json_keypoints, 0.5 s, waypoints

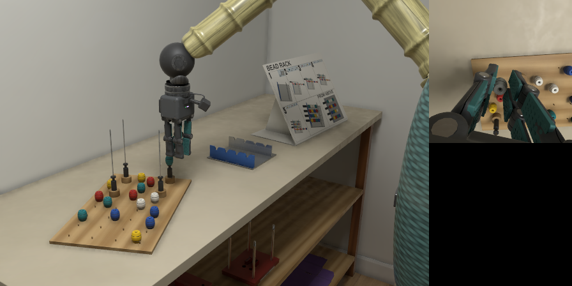R 752 -38 124, 0 1 -100, 0 100 1, 20. Base. Camera 97 914 541, 47 -82 -33, -87 -50 1
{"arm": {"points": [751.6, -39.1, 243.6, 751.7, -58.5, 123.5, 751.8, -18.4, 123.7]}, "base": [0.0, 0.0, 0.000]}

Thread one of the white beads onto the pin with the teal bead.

{"arm": {"points": [763.1, -46.5, 338.0, 760.9, -56.1, 218.0, 764.6, -36.1, 218.0]}, "base": [0.1, 0.0, 0.000]}
